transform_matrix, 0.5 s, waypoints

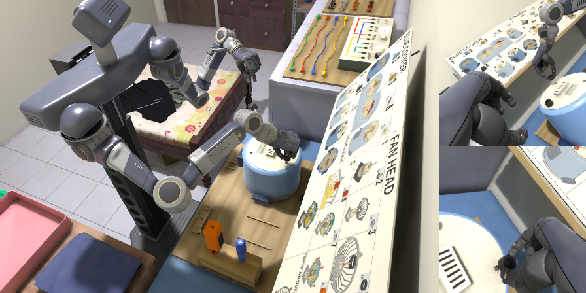R 590 103 218, 6 7 -100, 86 50 9, 9, tips 15 30 124, 16 63 125, 7 45 62, -10 43 56, -22 42 51. L 364 361 313, 50 -36 -79, -64 46 -62, 22, tips 15 -21 124, 15 -73 126, 7 -44 74, -10 -40 66, -21 -40 59. Base. Camera 758 -603 1003, -37 60 -71, 90 42 -10
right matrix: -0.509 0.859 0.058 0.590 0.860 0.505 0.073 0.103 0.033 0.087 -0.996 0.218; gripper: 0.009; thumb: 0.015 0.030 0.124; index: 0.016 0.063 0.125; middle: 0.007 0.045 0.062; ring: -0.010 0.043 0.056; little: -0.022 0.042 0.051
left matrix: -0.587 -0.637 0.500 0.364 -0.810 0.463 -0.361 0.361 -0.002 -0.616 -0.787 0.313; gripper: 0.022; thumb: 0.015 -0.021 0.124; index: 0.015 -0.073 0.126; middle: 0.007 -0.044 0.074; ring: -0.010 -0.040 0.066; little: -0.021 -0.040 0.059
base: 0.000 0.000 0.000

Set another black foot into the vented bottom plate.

right matrix: -0.503 0.862 0.057 0.590 0.863 0.499 0.077 0.106 0.038 0.088 -0.995 0.217; gripper: 0.000; thumb: 0.016 0.041 0.121; index: 0.017 0.053 0.122; ring: -0.010 0.044 0.055; little: -0.022 0.041 0.052
left matrix: -0.587 -0.637 0.500 0.364 -0.809 0.464 -0.360 0.360 -0.002 -0.616 -0.788 0.313; gripper: 0.023; thumb: 0.016 -0.021 0.124; middle: 0.007 -0.044 0.075; ring: -0.010 -0.040 0.065
